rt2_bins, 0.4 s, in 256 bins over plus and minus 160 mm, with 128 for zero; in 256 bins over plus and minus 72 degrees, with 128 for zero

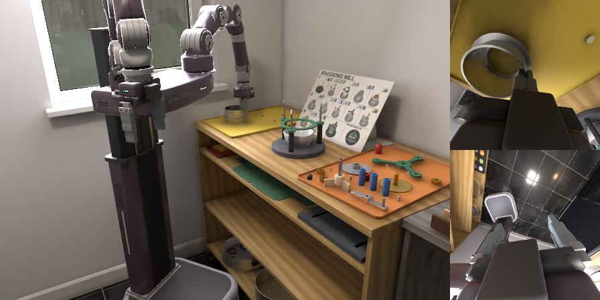R 273 -389 300, 0 0 -100, 0 -100 0, 94. L 43 609 66, 0 0 -100, 100 -4 0, 5. Base. Camera 863 -1041 572, -46 81 -36, 88 48 -5

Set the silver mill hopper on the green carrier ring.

0 128 128 128 128 128 128 0 128 128 137 128 128 128 255 128 128 128
